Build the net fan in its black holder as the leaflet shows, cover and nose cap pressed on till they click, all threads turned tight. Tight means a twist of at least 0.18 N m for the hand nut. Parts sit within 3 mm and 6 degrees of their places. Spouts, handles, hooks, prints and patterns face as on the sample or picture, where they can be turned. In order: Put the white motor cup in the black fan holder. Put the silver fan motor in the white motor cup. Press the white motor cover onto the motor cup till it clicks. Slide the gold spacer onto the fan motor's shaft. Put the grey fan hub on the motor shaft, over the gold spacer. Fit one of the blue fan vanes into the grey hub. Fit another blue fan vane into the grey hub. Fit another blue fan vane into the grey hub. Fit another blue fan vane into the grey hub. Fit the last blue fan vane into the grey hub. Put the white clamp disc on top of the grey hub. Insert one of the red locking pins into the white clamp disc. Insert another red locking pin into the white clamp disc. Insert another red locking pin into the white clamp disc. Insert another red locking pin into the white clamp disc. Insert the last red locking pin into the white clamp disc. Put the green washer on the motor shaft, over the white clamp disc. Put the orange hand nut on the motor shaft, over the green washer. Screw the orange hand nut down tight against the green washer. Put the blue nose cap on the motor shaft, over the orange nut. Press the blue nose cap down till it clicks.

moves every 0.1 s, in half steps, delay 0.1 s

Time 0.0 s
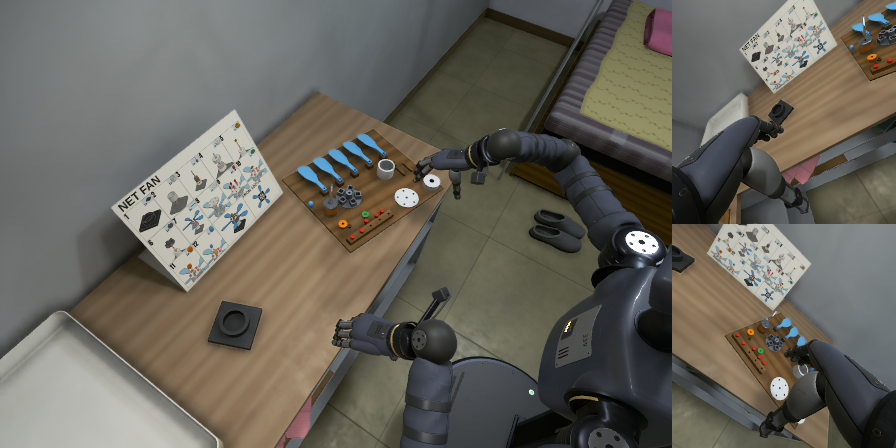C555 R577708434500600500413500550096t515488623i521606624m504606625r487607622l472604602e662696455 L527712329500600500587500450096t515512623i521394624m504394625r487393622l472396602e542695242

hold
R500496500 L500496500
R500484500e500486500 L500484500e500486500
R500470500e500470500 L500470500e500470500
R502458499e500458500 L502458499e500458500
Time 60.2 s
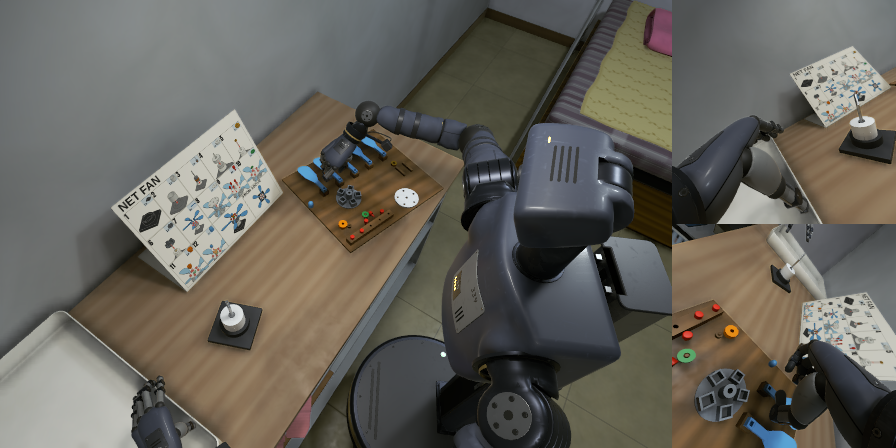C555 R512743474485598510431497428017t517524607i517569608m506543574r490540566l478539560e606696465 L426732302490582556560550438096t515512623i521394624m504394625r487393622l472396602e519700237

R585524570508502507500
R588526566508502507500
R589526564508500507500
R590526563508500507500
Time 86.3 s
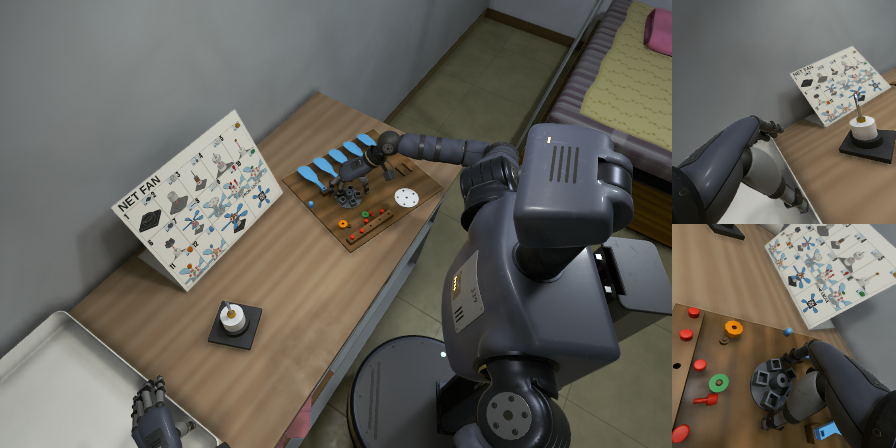C555 R524761470501600500401501486088t515494625i523594628m506600626r490540566l478539559e623702455 L426732302490582556560550438096t515512623i521394624m504394625r487393622l472396602e519700237

R500510500i500505498
Ri500501499
R500500500i500507498
Ri500501499
Rt500503500i501508498m500498500
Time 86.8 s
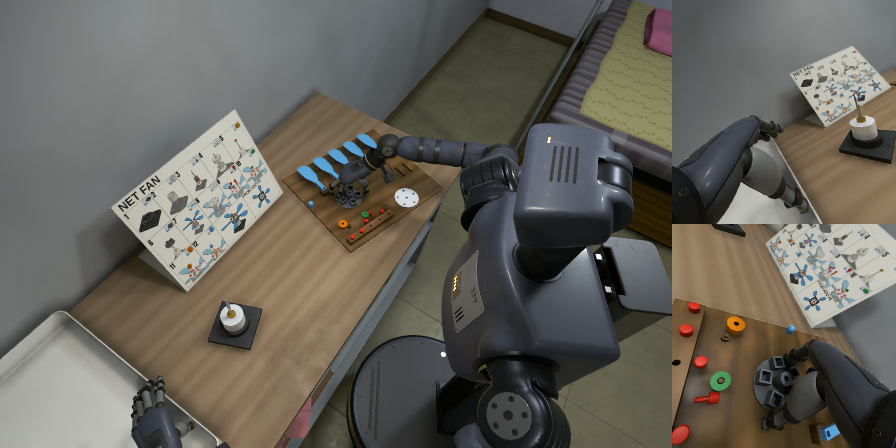C555 R524763469500600500401500486087t515494625i523593628m506600626r490540566l478539559e623703455 L426732302490582556560550438096t515512623i521394624m504394625r487393622l472396602e519700237

Rt500505500i501506498m500496500
Ri501506498
Rt500504500i500504498m500496500
Rt500504500i500504498m500496500
Rt500504500i500504498m500496500
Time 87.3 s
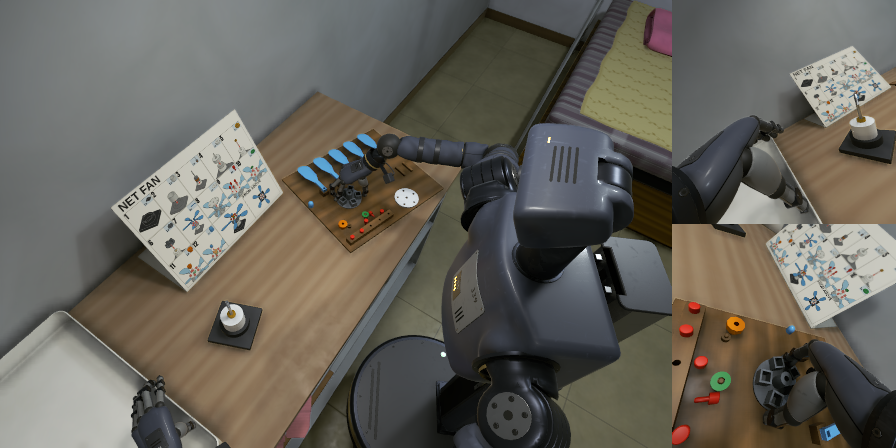C555 R524763469500600500401500486081t515500625i523595627m506596626r490540566l478539559e623703455 L426732302490582556560550438096t515512623i521394624m504394625r488393622l472396602e519700237

Rt500504500i500509498m500496500
Rt500504500m500495500
Rt500504500
Rt500504500m500495500
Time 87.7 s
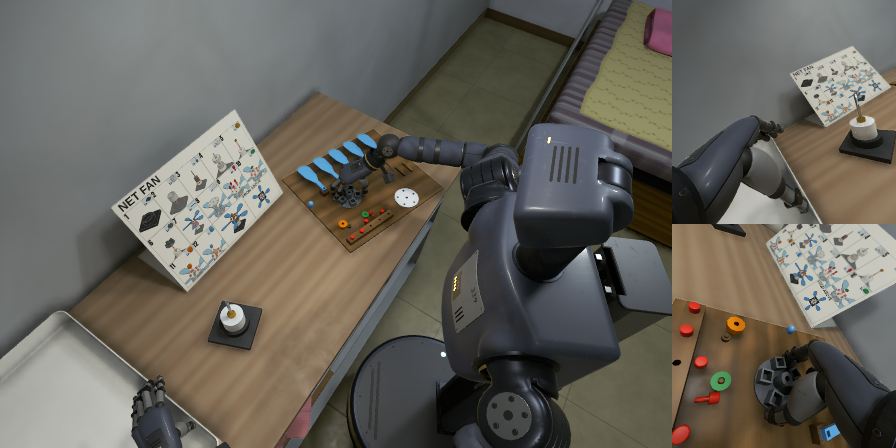C555 R524763469500600500401500486075t515505625i523601626m506590626r490540566l478539559e623703455 L426732302490582556560550438096t515512623i521394624m504394625r487393622l472396602e519700237

Rt500504500m500495500
Rt500499500m500499500
Rt500505500i500499500m500498499r500500499
Rt500512500i500496501m500496499r500500497l501500498
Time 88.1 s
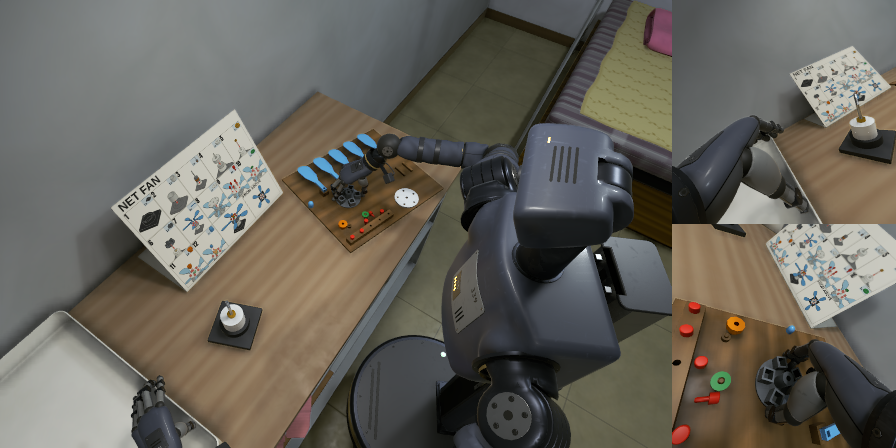C555 R524763469500600500401500486073t515506625i523602626m506587626r490540566l478539559e623703455 L426732302490582556560550438096t515512623i521394624m504394625r487393622l472396602e519700237

Rt501518499i500494502m500493499
Rm500493499r500500497l501501497
Rt501517498i501495501m499491499r500500497
Ri501494501r500500497l500500498
Rm499490499r500500497l500500498
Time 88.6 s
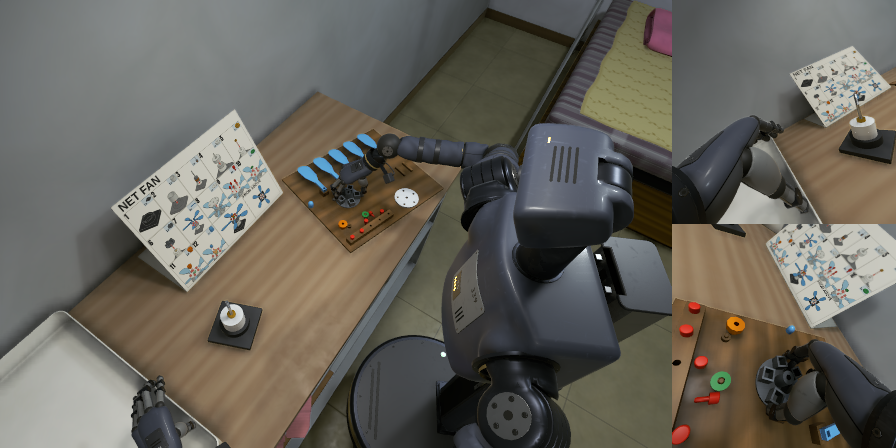C555 R524763469500600500401500486068t515510625i523599626m507586625r490540562l479540556e623703455 L426732302490582556560550438096t515512623i521394624m504394625r488393622l472396602e519700237

R500498500r500500497l500500498
R499486498
R495472496t501516499r500501498l500501498
R483460484500498500500
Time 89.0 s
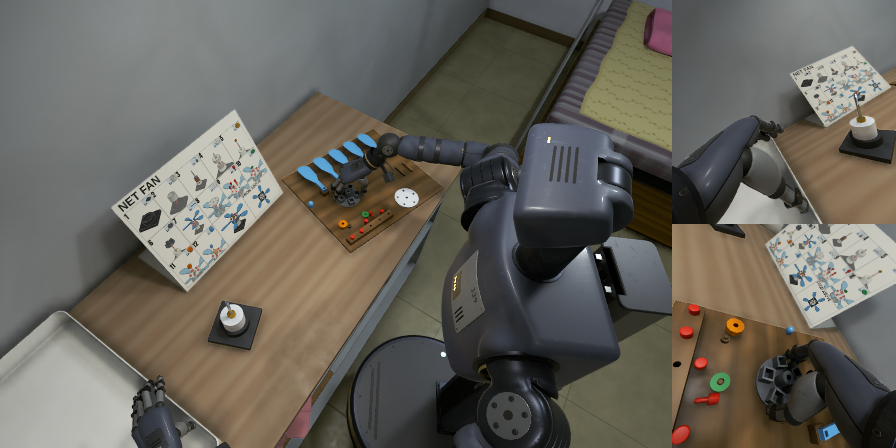C555 R524761469500600500401500486067t515510624i522599626m507586625r490540559l479540553e623702455 L426732302490582556560550438096t515512623i521394624m504394625r487393622l472396602e519700237

R468454470500494500500
R450454454500486500500m499491499r499501499l500501499
R438456440500482500500
R432458432498478501500
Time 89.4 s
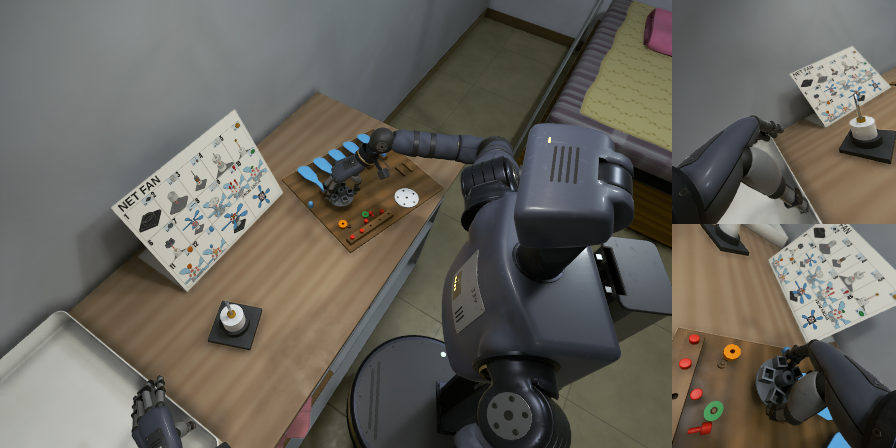C555 R516752462500600500402501479067t515510624i522598626m507585625r490541557l478541552e619700459 L426732302490582556560550438096t515512623i521394624m504394625r488393622l472396602e519700237

R429460427498476501500r500501499l500500499
R430464424500476500500
R432468420500476500500
R433470418498476501500
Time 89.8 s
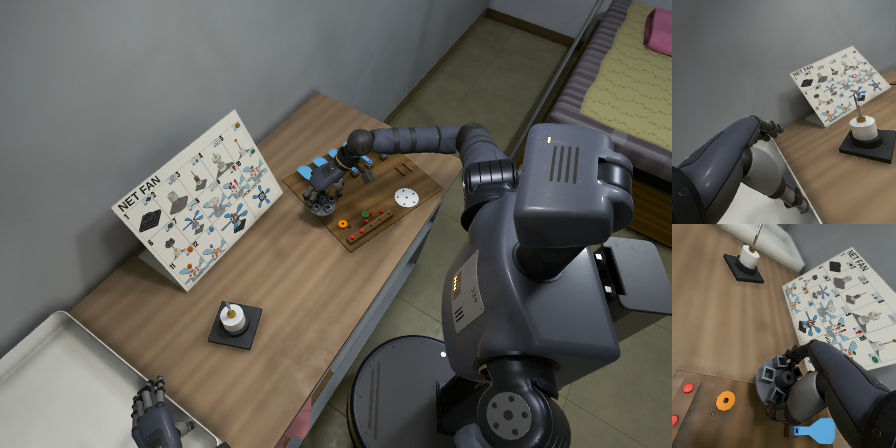C555 R503745448501600500406501465067t515510625i522598626m507585625r490542556l478542551e603696466 L426732302490582556560550438096t515512623i521394624m504394625r488393622l472396602e519700237

R433470418498474501500
R434470415499474503500
R438470413498476501500
R439468412498476501500
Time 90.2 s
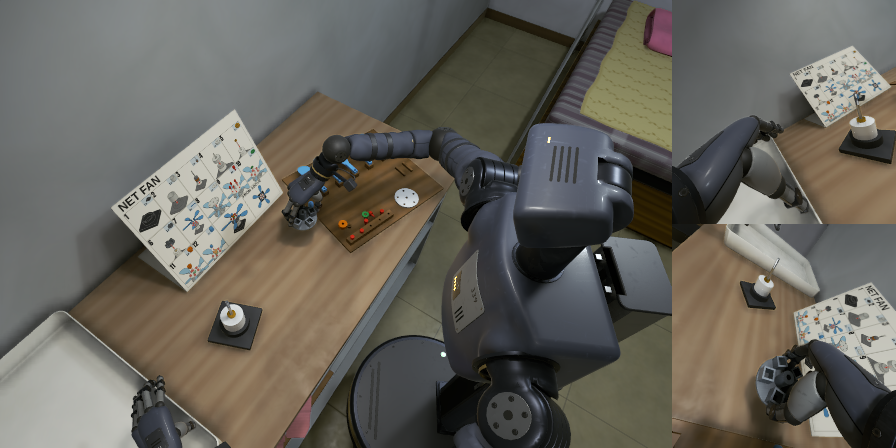C555 R487738429501600500416501446067t515510625i522598626m507585625r490542556l478542551e584700466 L426732302490582556560550437096t515512623i521394624m504394625r487393622l472396602e519700237

R439468412498474501500
R441468411501474502500
R444468412501476502500
R446468411498476501500
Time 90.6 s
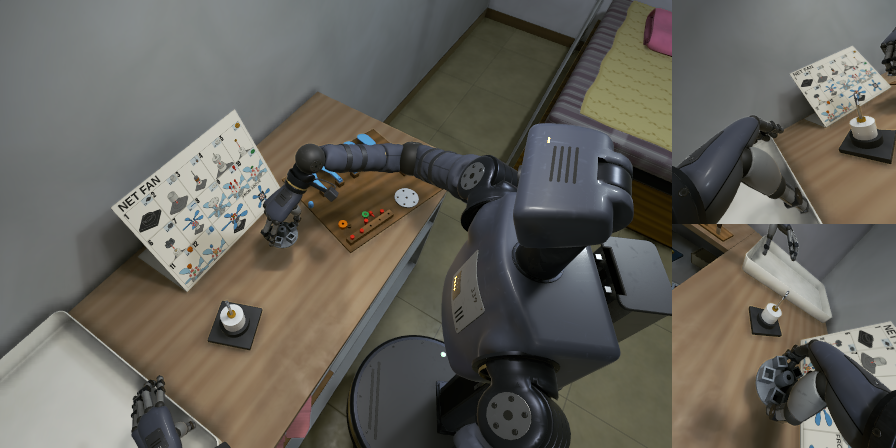C555 R475731410500600501427501431067t515510625i522598626m507585625r490542556l478542551e563706457 L426732302490582556560550437096t515512623i521394624m504394625r487393622l472396602e519700237

R447468410498476501500
R446468408500476500500i502496501r500501500
R447468410500476500500
R447468410498476501500
